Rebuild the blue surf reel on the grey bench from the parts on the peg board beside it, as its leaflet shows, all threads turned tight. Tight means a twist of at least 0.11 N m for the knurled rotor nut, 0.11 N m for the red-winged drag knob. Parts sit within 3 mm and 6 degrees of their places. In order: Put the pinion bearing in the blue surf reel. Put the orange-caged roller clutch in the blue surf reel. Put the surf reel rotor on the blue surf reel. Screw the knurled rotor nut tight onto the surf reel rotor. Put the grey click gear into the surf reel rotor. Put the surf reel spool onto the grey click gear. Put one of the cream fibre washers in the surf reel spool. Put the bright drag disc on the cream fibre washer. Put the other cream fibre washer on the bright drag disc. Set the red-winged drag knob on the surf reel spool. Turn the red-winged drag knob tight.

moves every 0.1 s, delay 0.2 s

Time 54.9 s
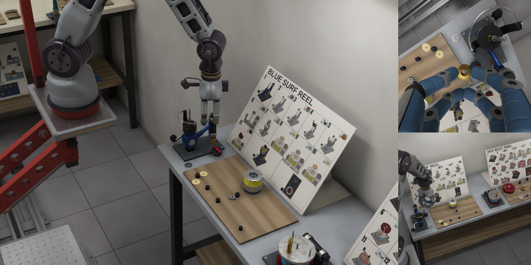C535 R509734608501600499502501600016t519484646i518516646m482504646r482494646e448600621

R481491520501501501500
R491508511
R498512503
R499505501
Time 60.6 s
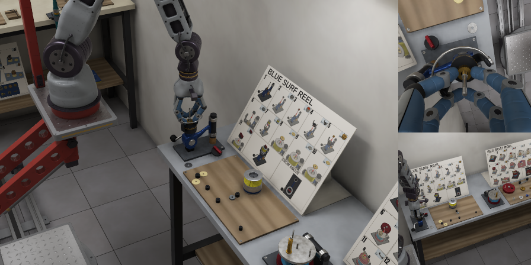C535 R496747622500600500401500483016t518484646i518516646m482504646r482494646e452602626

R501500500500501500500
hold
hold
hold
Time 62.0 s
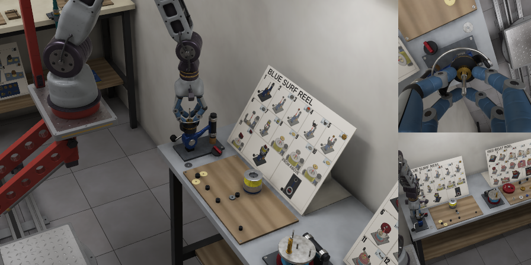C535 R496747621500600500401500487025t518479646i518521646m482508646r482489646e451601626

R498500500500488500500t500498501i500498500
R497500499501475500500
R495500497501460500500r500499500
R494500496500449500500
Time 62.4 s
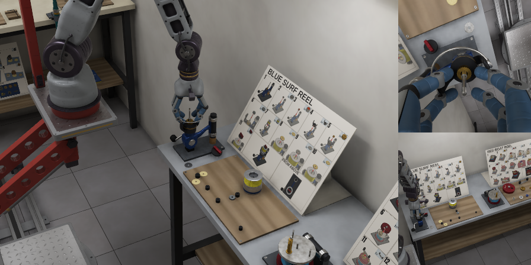C535 R495747621500600500403500476030t518476646i518522646m482519646r482481646e451601626

R494500495500442499500t500503500
R495500493500441500500t500503499i500496499m500496499r500504499
R496500492500441500500t500509497i500487496m500487496r500513496
R497500492500441500500t500514495i500479492m500480492r500520492
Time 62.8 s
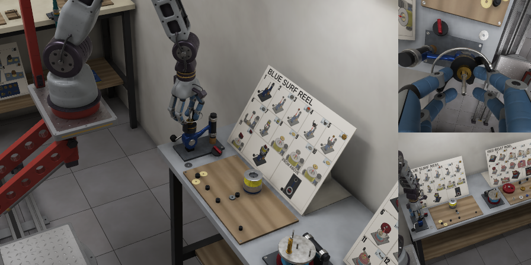C535 R493747620500600500434501425029t518476647i518521646m482520646r482480646e450601625

R499500491500441500500t500498501i500503501m500505501r500495501
R502500492500441500500i500503502m500508504r500492504
R503500492500441500500i500503501m500509504
R505500493500441500500i500502500m500505501r500495501
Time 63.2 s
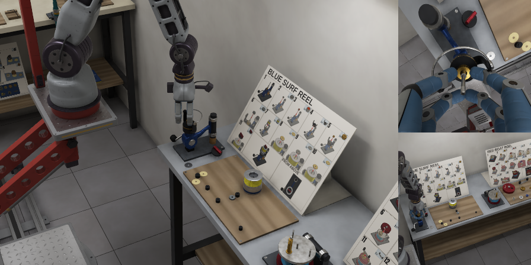C535 R492747616500600500510500400018t519482645i518516645m482508642r482492642e449601623

R506500494500441500500i500501500r500497500
R508500496500441500500
R508500497500441500500t500502500i500498500m500498500r500501500
R508501498500441500500t500505499i500493498m500494498r500506498
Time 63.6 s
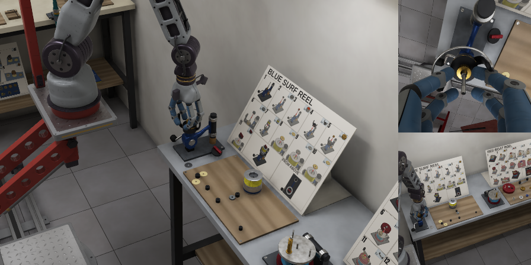C535 R494747613500600500585500448025t518478646i518519646m482519646r482481646e451601622

R508500500500441500500t500506499i500492498m500493498r500507498
R508500502501441500500t500503499i500494498m500493498r500507498
R507500504501440500500t500498501i500504501m500506502r500494502
R507500505500441500500t500497501i500505501
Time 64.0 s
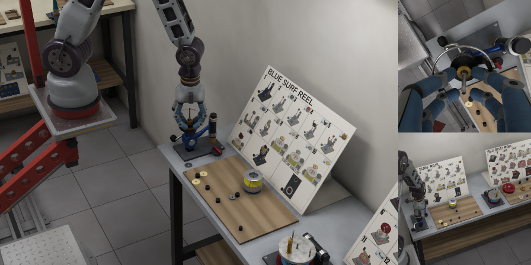C535 R497747613500600500596500527019t519482646i518517646m482513645r482486645e452602622

R505500507500441499500t500497501
R504500508500441499500t500499500
R502500509500441500500i500500499
R501500509500441500500i500499500
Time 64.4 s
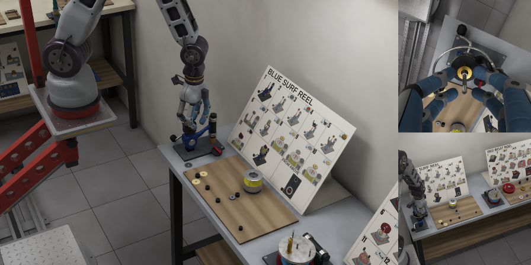C535 R500747615500600500545499589026t519479647i518521647m482519647r482480647e453603623

R499500508500441500500
R497500508500441500500
R496500507500441500500
R495500506500443500500
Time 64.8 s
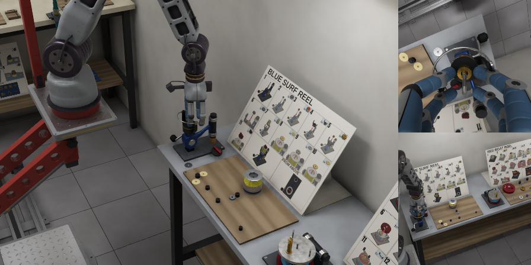C535 R500747619500600500465500594025t519480646i518521647m482520647r482480647e453603625

R495501504501454500500
R496501503501468500500
R498501501500484500500
hold
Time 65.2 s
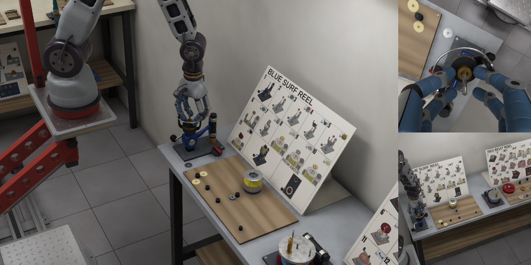C535 R498747621500600500412500548025t519480646i518521647m482520647r482480647e453602625

hold
hold
Rt500503500i500496500m500496500r500504500
Rt500505500i500495500m500495500r500505500
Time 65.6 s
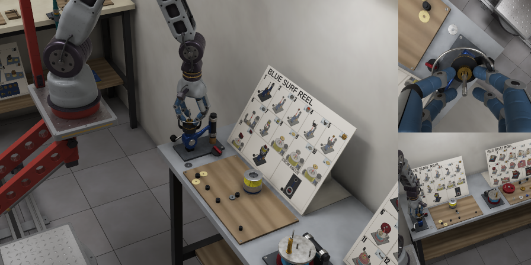C535 R498747621500600500408500540025t519480646i518521647m482520647r482480647e453602626

Ri500494500m500495500r500505500
R500500501500501500500t500502500i500499500m500495500r500505500
Rt500499500m500495500r500505500
Rm500495500r500505500
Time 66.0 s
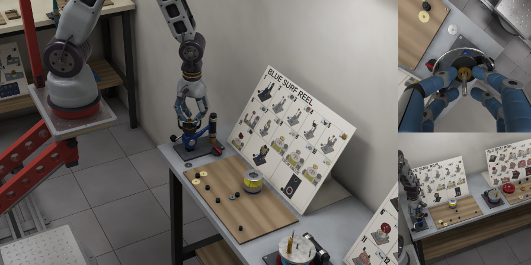C535 R498747621500600500409500540019t519483647i518518647m482516647r482484647e453602626

R500500500500501500500m500494500r500505500
Rm500494500r500505500
Rm500494500r500506500
R500500500500503500500t500502499i500497499m500498499r500502499
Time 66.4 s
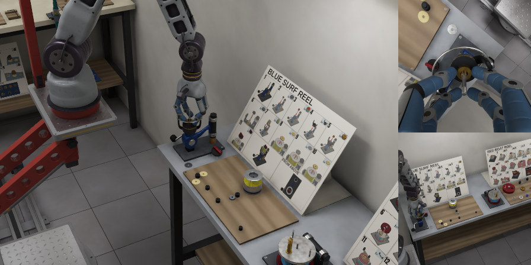C535 R498747621500600500409500542021t519481647i518518647m482509647r482490647e453602626

R501500499500512500500t500512495i500483493m500486492r500514492
R503500498500525500500t500521491i500470485m500473483r500527483
R505500496500540500500t500524489i500467482m500470480r500530481
R505500494500552500500r500529481
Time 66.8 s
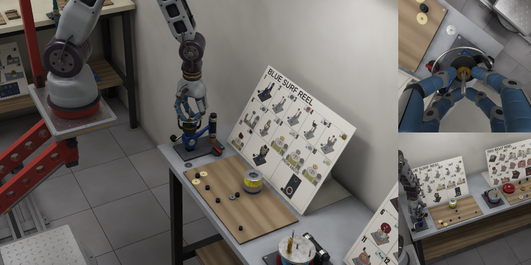C535 R498747621500600500414500551017t519483646i518516646m482505646r482494645e453602626

R505500493500557500500t500524489i500467482m500470480r500530481
R504500492500559500500t500526487i500464479m500467477r500532478
R502500491500559500500
R500500491500559500500
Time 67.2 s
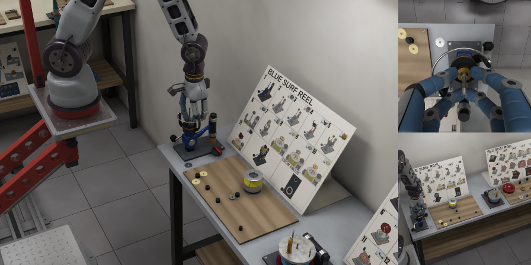C535 R500747619500600500469500595015t518484646i518515646m482505645r482495645e454603624

R498500492500559500500t500525487
R497500492500559500500
R495500493500559500500
R494500494500559501500
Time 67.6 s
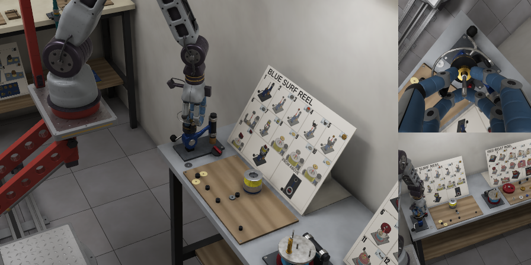C535 R500747615501600500549499587015t519484646i518515646m482504645r482495645e454603622

R492500495500559501500
R492500497500559500500
R491500499500559500500
R491500500500559500500
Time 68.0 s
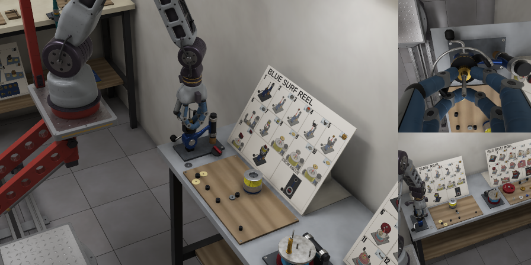C535 R497747613500600500597500524015t519485646i518516646m482504645r482495645e452602621

R492500502500559501500
R492500504500559501500
R493500506500559500500
R494500507500559500500
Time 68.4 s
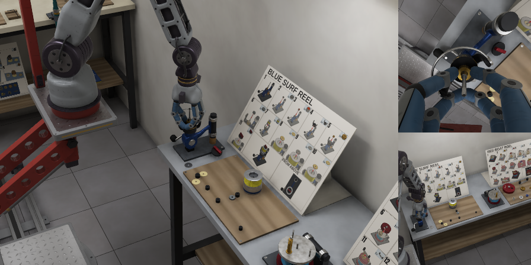C535 R494748614500600501583500445015t519484646i518515646m482504645r482495645e451601622

R496500507500559501500
R497500508500559501500
R499500509500559500500
R501500509500559500500
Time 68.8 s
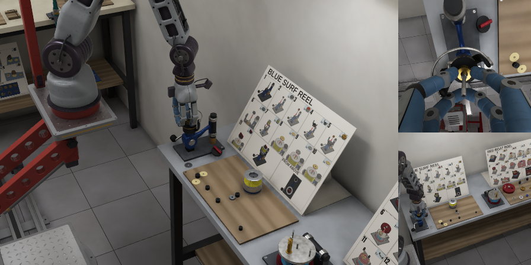C535 R492748616500600501526500404015t519484646i518515646m482504645r482495645e450601623

R503500508500559500500
R504500507500559501500
R505500506500559501500
R506500505500557500500
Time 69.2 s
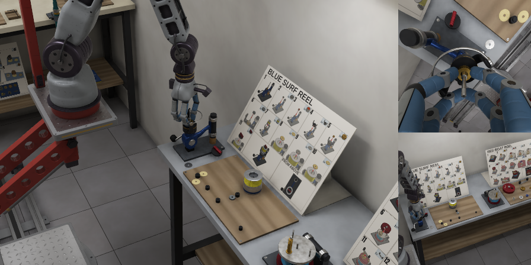C535 R493748619501600500447501415015t519484646i518515646m482504645r482495645e450601625

R506500503500546500500
R504500502500532500500
R502500501500517500500
hold
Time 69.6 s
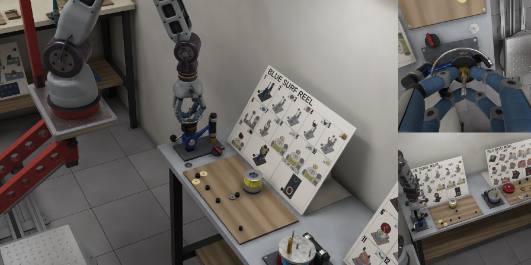C535 R495748621500600500402500480015t519484646i518515646m482504645r482495645e452602626

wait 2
Rt500513494i500480491m500482490r500518490
R499499501t500501500i500499500m500499500r500501500
R499498501500499501500t500499500i500501500m500501500r500499500
R500498500
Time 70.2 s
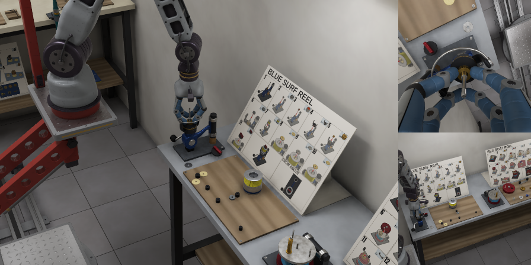C535 R496748621501600500401501489016t519484646i518515646m482505645r482495645e452602626

R500499500500499500500t500501499m500500499r500500499
R500499500t500500499i500501499m500500499r500500499
R500499500500499500500t500496500i500504500m500504500r500496500
R500500500500499500500t500495500i500506500m500509501r500491501
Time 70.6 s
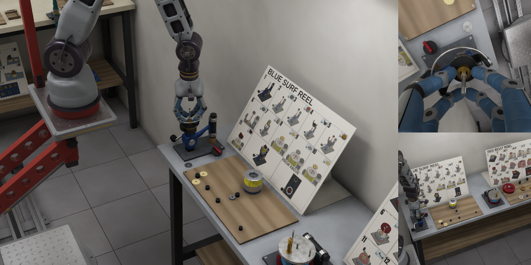C535 R495747621500600500401500488020t519481647i518517646m482507646r482493645e451601626

R500500500i500504500m500512501r500489501
R500500500500497500500i500501500r500491501
R498500499500487500500i500498500m500506500
R497500499500475500500
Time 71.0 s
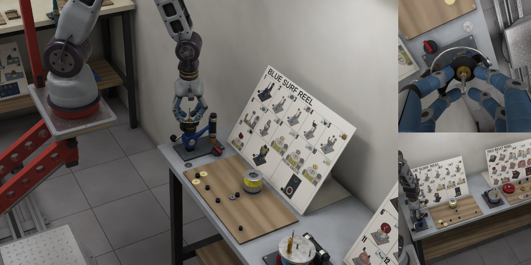C535 R495747621500600500401500487029t519477646i518522646m482516646r482484646e451601626

R495500497500460500500
R494500496500449500500t500501500r500499500
R493500494500443500500i500499500m500499500r500501500
R495500493500441500500t500506498i500491497m500491497r500509497
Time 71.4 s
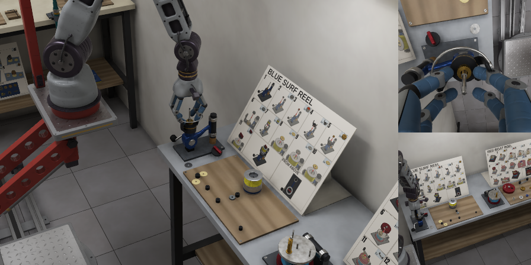C535 R494747621500600500415500448028t519476646i518520646m482520646r482480646e450601625

R496500492500441500500t500511496i500484494m500484494r500516494
R498500492501441500500t500501501i500502501m500502501r500497501
R500500492501441500500t500498501i500500501m500503502r500497502
R502500492500441500500t500497502i500501501m500507503r500494503
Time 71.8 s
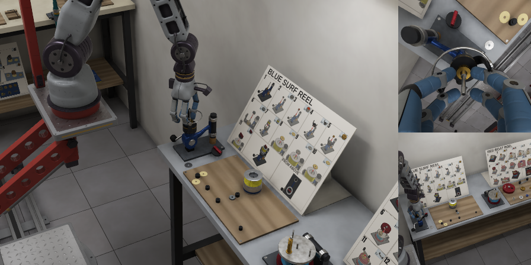C535 R492747618500600500469500405018t519482645i518515645m482512644r482488644e450601624

R503500492500441500500t499500500i500498500m500501501r500501500
R505500493500441500500t500500501i500503501m500505501r500495501
R507500494500441500500i500504501
R508500496500441499500
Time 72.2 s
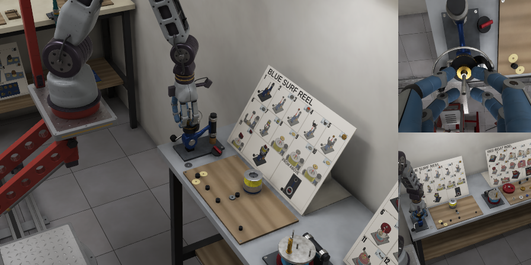C535 R493747615500600500558500418022t518480646i518518646m482516646r482485646e450601622

R508500497501441500500i500501500r500498500
R508500499500441500500
R509500500500441500500
R508500502500441500500
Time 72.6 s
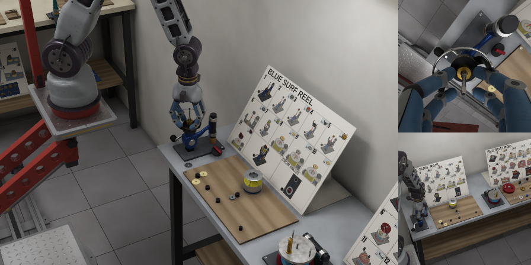C535 R496747613500600500599500487025t519480647i518521647m482520647r482480647e452602621

R507501504500441500500
R506500506500441500500
R506500507500441500500
R505500508501441500500
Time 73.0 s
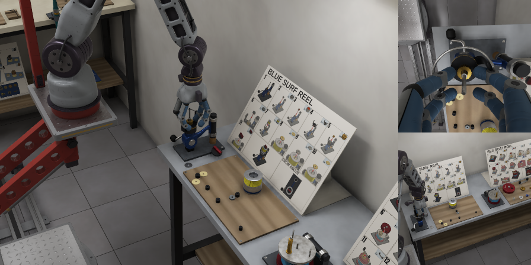C535 R499747614500600500577500564025t519480647i518521647m482520647r482480647e453603622

R502500508501441500500
R500500508500441500500
R498500508500441499500
R497500508500441500500
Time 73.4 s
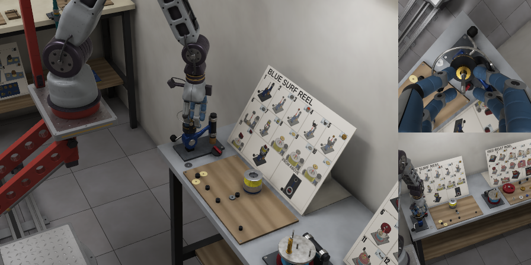C535 R500747617500600500506500600025t519480647i518521647m482521647r482480647e454603624

R495500507500441500500
R495500507500443500500
R495501505501454500500
R497501503500468500500
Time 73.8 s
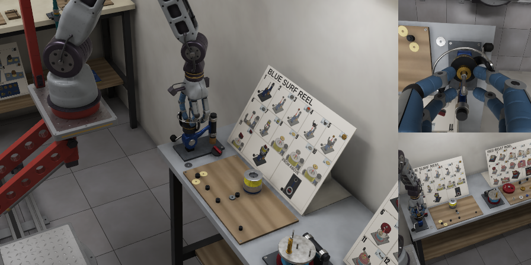C535 R499747620500600500431500572025t519480647i518521647m482521647r482480647e453602626

R498501501500484500500
hold
hold
R500500500500500500500
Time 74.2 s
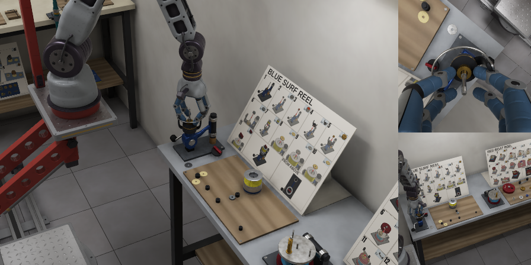C535 R498747621500600500408500540025t519480647i518521647m482521647r482480647e453602626

hold
Rt500505500i500496500m500497500r500503500
R500501499t500506500i500494500m500495500r500505500
R500501499500501500500t500506500
Rt500500499i500497500m500495500r500505500
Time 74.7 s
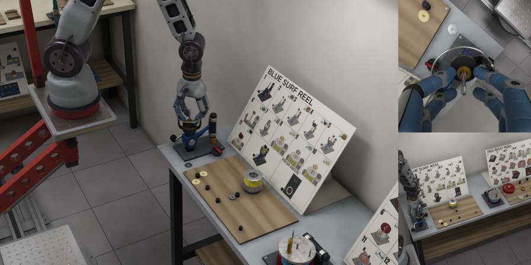C535 R498747621500600500408500540021t519482647i518519647m482519647r482481647e453602626

R499501500500501500500i500499499m500495500r500505500
R500501500m500495500r500505500
R500500500500501500500m500495500r500505500
Rm500495500r500505500
